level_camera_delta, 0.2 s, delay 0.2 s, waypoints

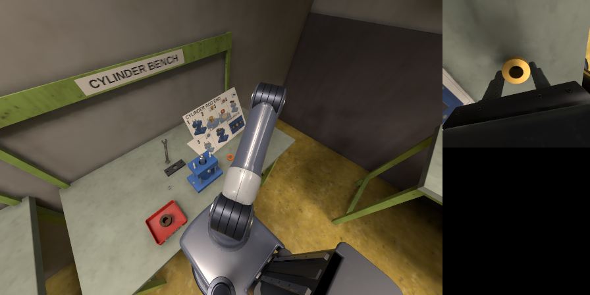R 236 736 628, 0 100 0, 67 0 -75, 52. Base. Camera 780, 0 78 62, 100 0 0

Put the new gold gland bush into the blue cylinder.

R482461488499500500490 B501500500
